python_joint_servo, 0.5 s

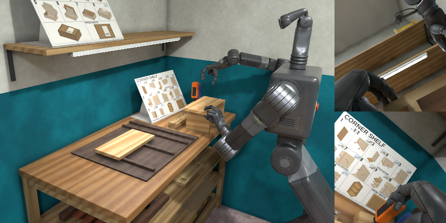R joints 85 75 -75 107 54 -62 49, 533 -411 273, 24 -5 -97, 95 -18 24, 62, tips 15 8 124, 24 85 125, 6 85 125, -10 40 66, -22 39 60. L joints 37 -8 -93 65 -94 -85 116, 440 -180 142, 98 -22 2, 2 -1 -100, 27, tips 15 -26 124, 24 -67 126, 6 -68 125, -10 -40 66, -22 -39 60. Torso joints 316. Base. Camera -105 1272 689, 45 -83 -34, -87 -49 3
right.servo_j([1.481, 1.313, -1.306, 1.873, 0.943, -1.088, 0.857])
right.gripper.move(0.062)
right.move_thumb(0.015, 0.008, 0.124)
right.move_index(0.024, 0.085, 0.125)
right.move_middle(0.006, 0.085, 0.125)
right.move_ring(-0.010, 0.040, 0.066)
right.move_little(-0.022, 0.039, 0.060)
left.servo_j([0.647, -0.131, -1.632, 1.135, -1.646, -1.480, 2.017])
left.gripper.move(0.027)
left.move_thumb(0.015, -0.026, 0.124)
left.move_index(0.024, -0.067, 0.126)
left.move_middle(0.006, -0.068, 0.125)
left.move_ring(-0.010, -0.040, 0.066)
left.move_little(-0.022, -0.039, 0.060)
torso.move(0.316)
base.move(0.000, 0.000, 0.000)

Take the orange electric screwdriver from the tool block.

right.servo_j([1.586, 0.984, -1.349, 1.059, 1.439, -1.067, 0.025])
right.move_thumb(0.015, 0.009, 0.124)
right.move_middle(0.006, 0.086, 0.125)
right.move_little(-0.021, 0.039, 0.059)
left.servo_j([0.650, -0.126, -1.630, 1.150, -1.645, -1.477, 2.008])
left.gripper.move(0.026)
left.move_thumb(0.015, -0.027, 0.124)
left.move_little(-0.021, -0.039, 0.060)
torso.move(0.315)
